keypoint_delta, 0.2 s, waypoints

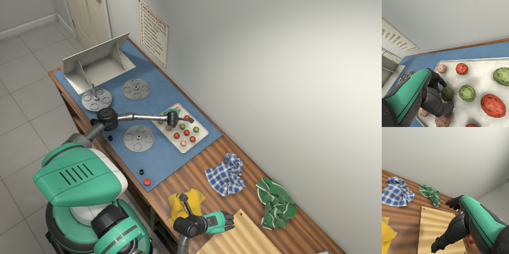R 237 1050 202, 23 97 6, 93 -24 28, 96, tips 15 -12 123, 21 106 124, 4 106 125, -13 107 122, -28 104 102. L 77 1314 818, 1 100 0, -6 0 -100, 26, tips 15 -18 124, 15 -75 125, 6 -43 74, -10 -40 66, -22 -39 60. Base. Camera 1354, 11 85 51, 99 -13 0

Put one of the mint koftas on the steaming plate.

R500500500t500500500 L500500500501501506500501494t500495500i500504500m500500500r500500499l500500499 B500500500
